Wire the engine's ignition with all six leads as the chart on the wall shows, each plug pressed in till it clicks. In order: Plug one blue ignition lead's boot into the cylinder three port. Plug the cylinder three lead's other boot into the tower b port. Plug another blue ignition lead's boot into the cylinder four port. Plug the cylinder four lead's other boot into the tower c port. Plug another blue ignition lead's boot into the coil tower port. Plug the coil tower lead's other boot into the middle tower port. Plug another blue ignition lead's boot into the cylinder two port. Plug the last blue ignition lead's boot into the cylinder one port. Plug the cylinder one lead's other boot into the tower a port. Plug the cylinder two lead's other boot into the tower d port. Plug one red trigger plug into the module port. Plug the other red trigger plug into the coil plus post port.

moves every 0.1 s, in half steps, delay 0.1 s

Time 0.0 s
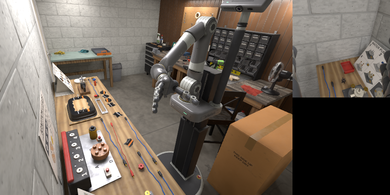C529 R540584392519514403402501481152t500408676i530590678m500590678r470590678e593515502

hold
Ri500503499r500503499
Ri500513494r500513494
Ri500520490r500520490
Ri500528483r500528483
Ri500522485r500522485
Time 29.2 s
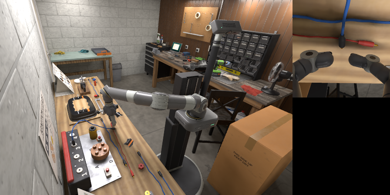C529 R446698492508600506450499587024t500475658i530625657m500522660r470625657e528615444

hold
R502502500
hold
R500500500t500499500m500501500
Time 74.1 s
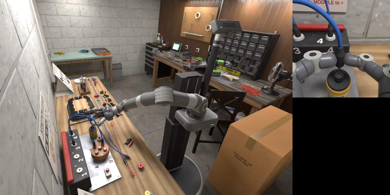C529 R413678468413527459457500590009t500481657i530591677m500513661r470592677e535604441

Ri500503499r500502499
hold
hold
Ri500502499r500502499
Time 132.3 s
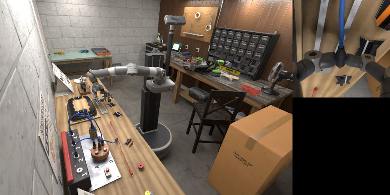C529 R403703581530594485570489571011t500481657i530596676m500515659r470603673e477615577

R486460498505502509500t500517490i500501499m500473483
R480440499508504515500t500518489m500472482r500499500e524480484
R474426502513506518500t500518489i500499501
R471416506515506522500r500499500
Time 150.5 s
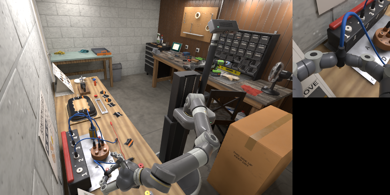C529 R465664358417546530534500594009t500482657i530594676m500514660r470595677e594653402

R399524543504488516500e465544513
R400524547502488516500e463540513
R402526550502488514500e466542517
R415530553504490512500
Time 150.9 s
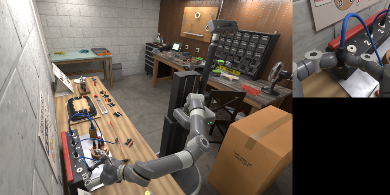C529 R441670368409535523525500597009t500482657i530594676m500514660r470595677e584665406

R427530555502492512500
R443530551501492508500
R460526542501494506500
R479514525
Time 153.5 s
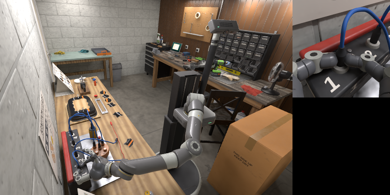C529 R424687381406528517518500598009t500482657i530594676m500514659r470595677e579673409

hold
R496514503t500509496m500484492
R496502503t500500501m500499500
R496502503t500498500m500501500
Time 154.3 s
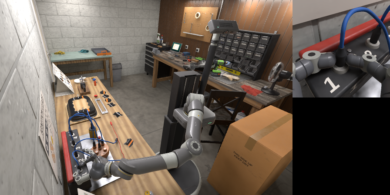C529 R424687382406529518518500598016t500478656i530596676m500518660r470597676e580672409

R502498498t500494501i500520489r500521487
R516494496t500494502i500516489m500501500r500517488
R533488489500500498500t500495502i500511491r500513489
R546490469493500493500t500500501i500505496r500509493
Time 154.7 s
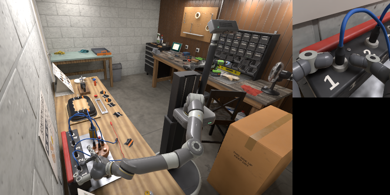C529 R426687381406529517518499598026t500473657i530616664m500522660r470617664e581672408

R552496450484500484500t500502500i500506495r500506495
R557500445481502477500t500503500
R566498450480502471500i500505496
R572496468483504466500i500505496
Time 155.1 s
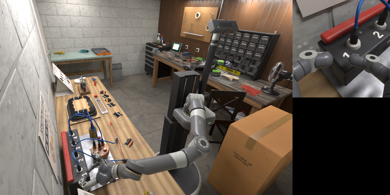C529 R440686370412546512519510598024t500475658i530620662m500522660r470624657e590660404

R571494490489504463500i500505496e529424488
R566494513494502460500i500503497e521422491
R565494529496502458500
R561492544496498460500
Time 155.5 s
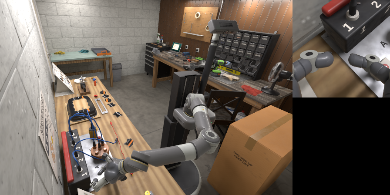C529 R456685371429569510524511597023t500475658i530624658m500522660r470624657e597643402

R556490553498494460500
R553492561500492460500
R550494566501490462500
R546498570501488462500
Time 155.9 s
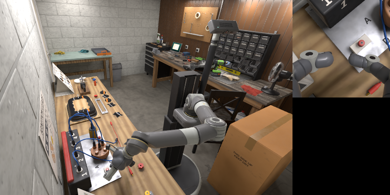C529 R469684383450586505520506598023t500475658i530625657m500522660r470624657e599622404

R541500573503488461500
R534502572503488461500
R532506572505488461500
R528510571505488461500
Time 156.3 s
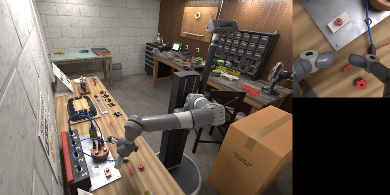C529 R477685396472596502512502599023t500475658i530625657m500522660r470624657e595608408

R522516570505488461500
R517524566505490461500
R513534561507490461500
R507546551507490461500
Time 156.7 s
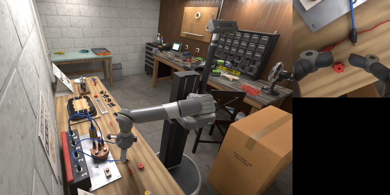C529 R483689410499600503503497600023t500475658i530625657m500522660r470624657e582599415

R500556542507492463500
R494560531507492467500
R495556519506492473500
R497536508504496485500
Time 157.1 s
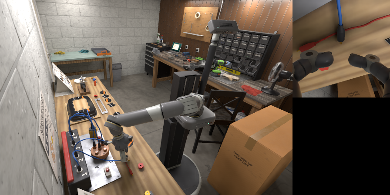C529 R484701418525596509494492600023t500475658i530625657m500522660r470624657e563604420

hold
hold
hold
hold
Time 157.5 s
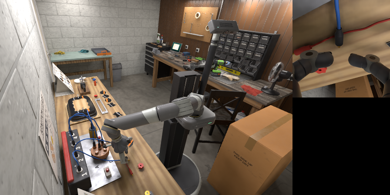C529 R484704419529595511493491599023t500475658i530625657m500522660r470624657e557608421

R492524499497498494500t500498500m500503500
R488544500497494490500e463538507
R488548502499496492500e468542503
R494538499499498496500
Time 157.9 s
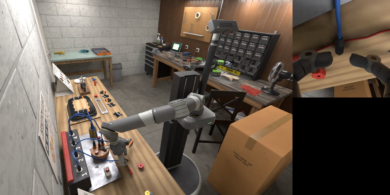C529 R482710419533594510490493599027t500474658i530625657m500524660r470624657e553613422

R498526500
R498520500498500500500
R500512500
hold
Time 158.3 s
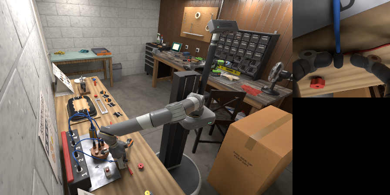C529 R481716418534594510489494599028t500474658i530625657m500525660r470624657e550618422

hold
hold
Rt500506500m500495500
hold
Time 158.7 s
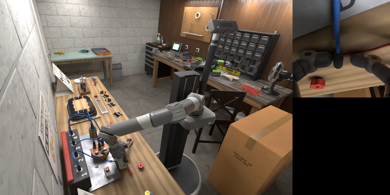C529 R481716418534594510489494599026t500474658i530625657m500524660r470624657e550617422

Rm500495500
Rm500495500
Rt500502500m500495500
Rt500502500m500495500
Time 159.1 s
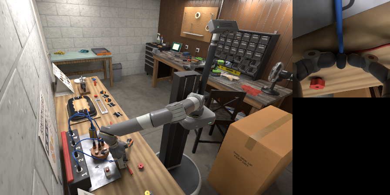C529 R481716418534594510489494599016t500479658i530625657m500519660r470624657e550618422

Rt500503500m500495500
Rt500502498i500499501m500494497r500499501
Rt500509495i500494505m500483491r500495505
Rt500516491i500493506m500473483r500493506
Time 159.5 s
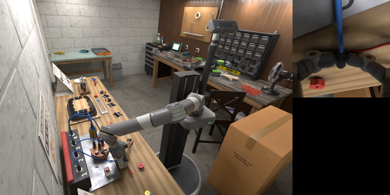C529 R481716419534594510489494599013t500480658i530624657m500516660r470624658e550617422

R504490501499498504500t500517490i500493506m500472482r500493506
R512470500497496510500t500517490i500492506m500473482r500491507
R522448497497494519500t500517490i500492506r500493505
R528430496495494525500i500492506
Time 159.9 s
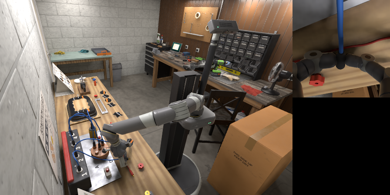C529 R483710418526596509487494599010t500482657i530615664m500515659r470611668e558610419

R530424498494496531500i500492505r500497502
R530426496493498535500i500492505
R529432494495500537500i500492505e622448489
R525440490495502537500i500492505
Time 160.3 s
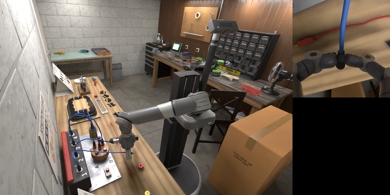C529 R488696417504600504487496599010t500482656i530607670m500515659r470606672e576597418

R519450489495506537500i500492505
R514456488497510537500
R510462484497510537500
R504468483499512536500
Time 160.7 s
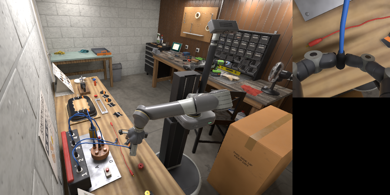C529 R492685415476597501493497600010t500482656i530599675m500515659r470606672e601592416

R495472482499516535500
R489476479499518535500
R483478478501518534500
R479482477503520532500
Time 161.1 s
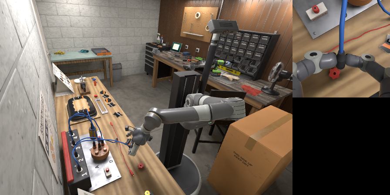C529 R489678410449586506508498600010t500482656i530598676m500515659r470606672e622605411

R472486476504524530500
R468492476504526528500
R462494477506528525500
R459494480507530523500
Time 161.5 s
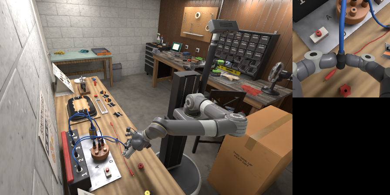C529 R483676406437575518525498597010t500482656i530598676m500515659r470606672e625621406

R455498482507530521500
R451498485507532519500
R450500487506532517500
R446504489508532515500
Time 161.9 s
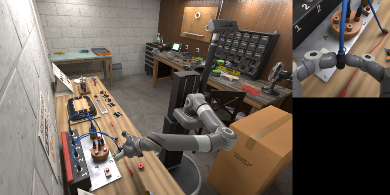C529 R473674403433564538548498587010t500482656i530598676m500515659r470606672e616642402

R441508498508534513500
R434510507508534511500
R428514518510532511500
R423518529507532509500
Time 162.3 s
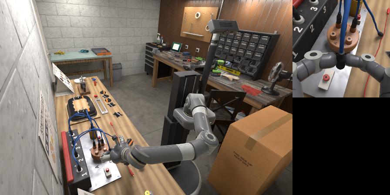C529 R458676404442553562572499569010t500482656i530598676m500515659r470606672e587652403

R422522537507528507500
R424520545505524505500
R430520550505518503500
R440518547502512502500
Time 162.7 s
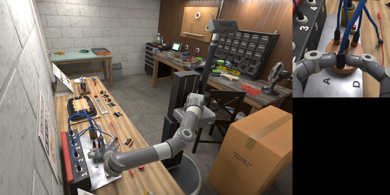C529 R444680413452548574584499555010t500482656i530598676m500515659r470606672e565653410

R456514534500508502500
R480504517
R497500505
hold
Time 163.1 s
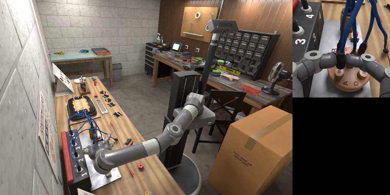C529 R436683419456547577586500550010t500482656i530598676m500515659r470606672e551653418

hold
hold
R500500500
hold
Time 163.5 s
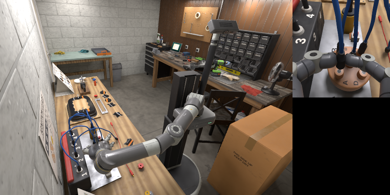C529 R436683419455547576586500551010t500482656i530598676m500515659r470606672e551653417

hold
hold
hold
R498510500507500505500
R496520501513500508500
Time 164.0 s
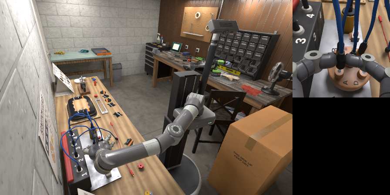C529 R436683419455547576586500551010t500482656i530598676m500515659r470606672e551653418

R498522500
R498516502
R500512502500500502500
R500512500
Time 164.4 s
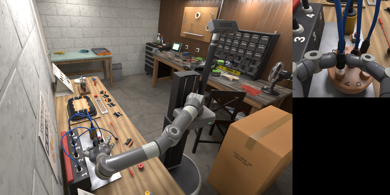C529 R436687419454540579586500550010t500482656i530598676m500515659r470606672e550657419

R500512498
R500510500
R500512502
R500516500
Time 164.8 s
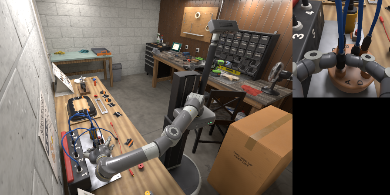C529 R436690419454540579586500550010t500482656i530598676m500515659r470606672e549658420

R500522500
R500526500
R500528500
R500532500500500498500
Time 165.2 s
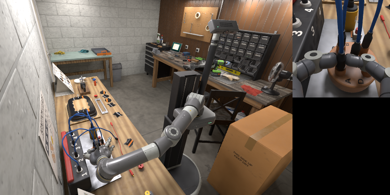C529 R436692419453540579586501551009t500482656i530598676m500515659r470606672e549659420

R500526500
hold
hold
R500512500t500508496m500485492r500501499
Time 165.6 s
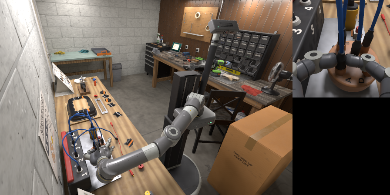C529 R436693419453540579586501551009t500482656i530598676m500515659r470606672e549659420

R500502500t500500501m500499500r500501500
R500502500t500499500m500501500r500501500
Rt500497500m500501500
Rt500496500m500502500
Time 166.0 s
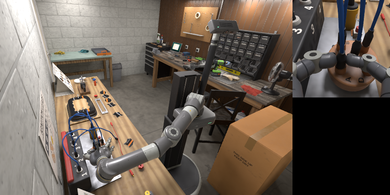C529 R436692419454540579586500551013t500481657i530598676m500517660r470605672e549659420

hold
Rt500497499m500502499
R502496498t500500499
R510492484t500499500i500509495m500502500r500507495
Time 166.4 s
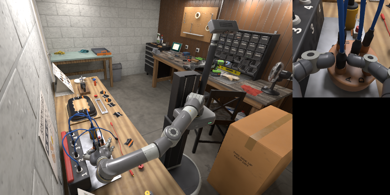C529 R436693419454540579586500551019t500477656i530598676m500519659r470605672e549659420

R516486471t500499501i500515491m500502501r500512492
R518484473498492498500t500499502i500519487m500502501r500510493e537504477
R516484486493484497500i500517488r500515489
R518482487492482497500i500512490r500510492
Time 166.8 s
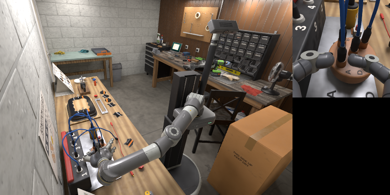C529 R438691415452541578585500553021t500477656i530611668m500521659r470612668e552659418

R517480490491480495500i500508494r500509492
R519478491491474493500
R525474492489470492500r500504496
R530468496488468490500i500501499r500505496
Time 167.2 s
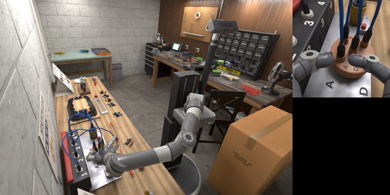C529 R441687412442548566575501566022t500476658i530624658m500522660r470621661e571659408

R529470502490466487500r500503497
R527472508490466487500r500504496
R526472514490468487500r500502498e565434487
R525474521492468487500
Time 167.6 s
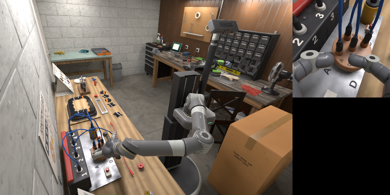C529 R447680412432558545556501583022t500476658i530625657m500522660r470623658e590648402

R526476527492468485500
R525478533494468485500
R524480539496468484500
R522484541496468484500e504380532
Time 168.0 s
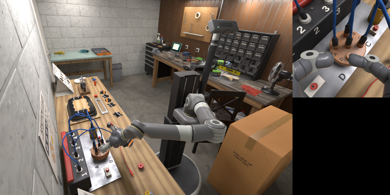C529 R453675418431569522531501595022t500476658i530625657m500522660r470625656e600619404

R518486544498468484500e491384540
R517490548498468486500
R515492552498468486500
R516498556500466486500
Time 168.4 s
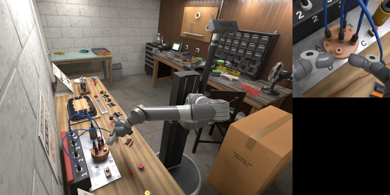C529 R457673426435575505509501600022t500476658i530625657m500522660r470625656e598599412

R514500555502466486500
R512504555502466486500
R510508557502466488500
R508512557502464488500
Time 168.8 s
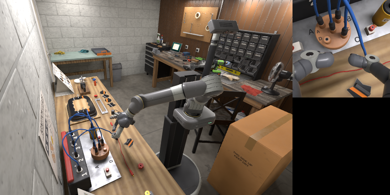C529 R460673438443582490483500599022t500476658i530625657m500522660r470625656e589576430

R506516556504464487500
R504520556505464489500
R504524554503464492500
R501528552503466492500
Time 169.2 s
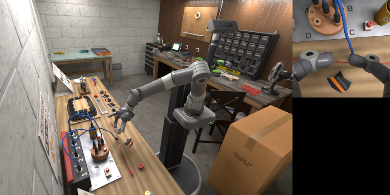C529 R462677450454586479457500590022t500476658i530625657m500522660r470625656e577567446

R501532550505464493500
R498538545505464493500
R498540541505464493500
R497546535505464495500
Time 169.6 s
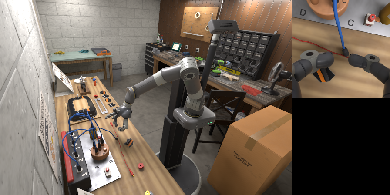C529 R463684460466589470434500575022t500476658i530625657m500522660r470625656e564567455

R494550527503464495500
R493552519505466495500
R492554511505466495500
R492554501506466497500
